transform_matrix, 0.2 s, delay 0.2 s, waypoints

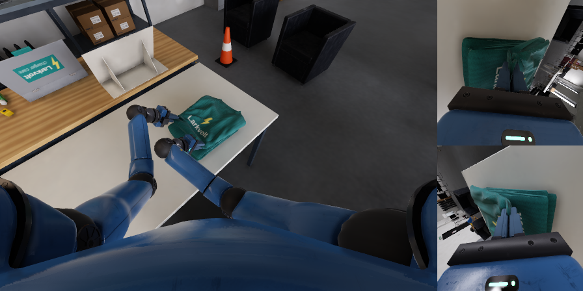R 506 89 111, 49 -50 -72, -50 52 -69, 7. L 672 234 110, 48 -51 -72, 50 -51 70, 9. Base. Head 0 60. Camera 97 0 811, 50 0 -87, 0 -100 0
right matrix: -0.717 -0.499 0.486 0.506 -0.697 0.518 -0.496 0.089 -0.004 -0.695 -0.719 0.111; gripper: 0.007
left matrix: 0.720 0.501 0.480 0.672 0.694 -0.510 -0.508 0.234 -0.010 0.699 -0.715 0.110; gripper: 0.009
base: 0.000 0.000 0.000
head: 0.002 1.046

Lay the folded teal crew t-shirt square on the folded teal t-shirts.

right matrix: -0.710 -0.508 0.488 0.501 -0.704 0.510 -0.493 0.095 0.002 -0.694 -0.720 0.105; gripper: 0.005
left matrix: 0.713 0.506 0.485 0.668 0.701 -0.516 -0.493 0.240 0.001 0.692 -0.722 0.104; gripper: 0.005
